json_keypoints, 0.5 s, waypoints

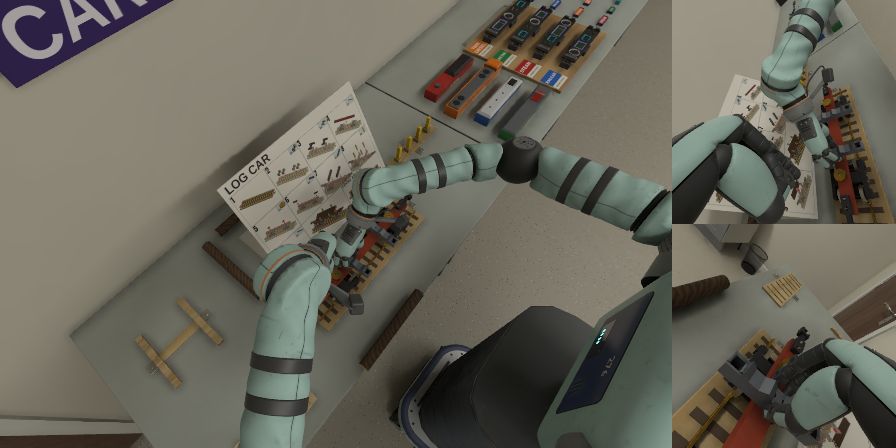R 530 54 936, 0 -1 -100, 0 100 -1, 10, tips 12 27 104, 21 49 106, 4 50 105. L 494 154 1131, 0 0 -100, -53 85 0, 0, tips 18 -37 67, 15 -40 105, 5 -37 62. Base. Camera 301 310 1711, 36 -34 -87, -74 -67 -4
{"right": {"points": [530.8, 54.9, 1055.8, 530.4, 39.0, 935.9, 530.3, 68.9, 935.7], "thumb": [11.5, 27.2, 104.1], "index": [20.9, 49.3, 105.6], "middle": [4.0, 50.3, 105.0]}, "left": {"points": [493.6, 153.9, 1251.4, 488.7, 162.2, 1131.4, 499.4, 145.3, 1131.5], "thumb": [17.6, -37.2, 67.3], "index": [14.8, -39.9, 104.6], "middle": [5.0, -36.8, 62.3]}, "base": [0.0, 0.0, 0.000]}

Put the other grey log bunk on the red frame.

{"right": {"points": [530.5, 54.9, 1054.1, 528.1, 44.2, 934.2, 531.0, 64.0, 934.1], "thumb": [16.5, 54.2, 91.1], "index": [17.9, 36.5, 100.5], "middle": [4.0, 38.3, 99.0]}, "left": {"points": [493.6, 153.8, 1251.7, 488.9, 162.2, 1131.7, 499.5, 145.3, 1131.7], "thumb": [18.0, -37.3, 67.9], "index": [15.0, -38.9, 104.6], "middle": [5.0, -36.8, 62.2]}, "base": [0.0, 0.1, 0.000]}
